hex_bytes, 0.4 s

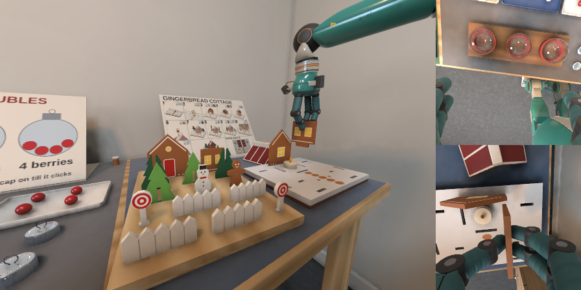R 266 18 452, 8 100 3, 89 -8 46, 0, tips 0 -9 144, 12 8 146, -12 8 146. L -416 -129 -56, 0 100 0, 83 0 56, 126, tips 0 75 145, 12 -74 147, -12 -74 147. Base. Head -34 10. Camera 168, 0 18 98, 100 0 0

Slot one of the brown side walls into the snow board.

7F57E7A2E7F68097E0FFF800800800800800800800800800800800800800800800000800800800800800800800800800800800800800800
